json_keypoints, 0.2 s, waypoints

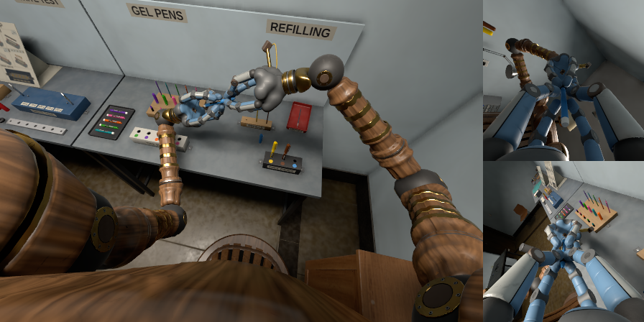R 560 151 322, 1 88 -48, -1 -48 -88, 6, tips 0 -12 178, 11 1 179, -2 14 179, -14 -2 179. L 560 203 291, -3 -85 52, 99 4 13, 22, tips 0 21 179, 21 -1 179, -1 -21 179, -20 1 178. Camera 100 15 772, 47 10 -88, 22 -98 0
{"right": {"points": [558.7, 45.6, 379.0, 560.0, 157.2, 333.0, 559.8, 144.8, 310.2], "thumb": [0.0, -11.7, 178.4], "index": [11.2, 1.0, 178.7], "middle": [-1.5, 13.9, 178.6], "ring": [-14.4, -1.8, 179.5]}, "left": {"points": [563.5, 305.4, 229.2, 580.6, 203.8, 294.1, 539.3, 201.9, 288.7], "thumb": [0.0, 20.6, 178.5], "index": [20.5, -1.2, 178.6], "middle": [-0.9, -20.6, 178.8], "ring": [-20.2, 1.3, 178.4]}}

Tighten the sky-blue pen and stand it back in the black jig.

{"right": {"points": [558.7, 42.7, 380.2, 559.9, 152.9, 331.6, 559.8, 143.3, 314.0], "thumb": [0.0, -7.9, 176.3], "index": [6.1, 2.0, 176.6], "middle": [-2.4, 7.8, 175.5], "ring": [-5.3, -1.9, 175.4]}, "left": {"points": [563.5, 305.4, 229.1, 580.7, 203.8, 294.1, 539.2, 202.0, 288.7], "thumb": [0.0, 20.9, 178.6], "index": [20.5, -0.6, 178.7], "middle": [0.0, -20.6, 178.8], "ring": [-21.2, 0.9, 178.5]}}
